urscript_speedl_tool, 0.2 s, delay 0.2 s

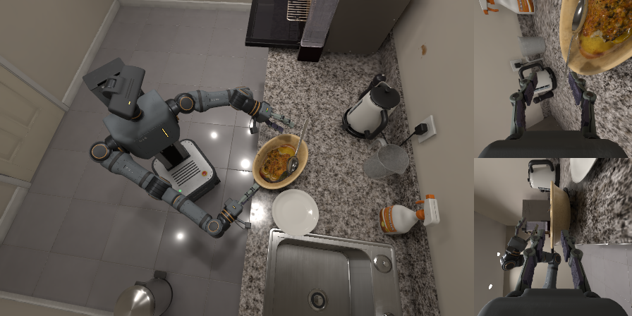R 30 922 224, 70 3 71, -3 100 -2, 30. L 163 815 465, 83 50 -26, -46 87 19, 60. Camera 987, -5 93 37, 100 5 0

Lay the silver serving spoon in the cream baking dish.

speedl(in_tool([-0.001, -0.087, -0.115, 0.00, 0.00, 0.00]), a=5) # right
rq_move(110) # right
speedl(in_tool([0.000, 0.000, 0.000, 0.00, 0.00, 0.00]), a=5) # left
rq_move(111) # left
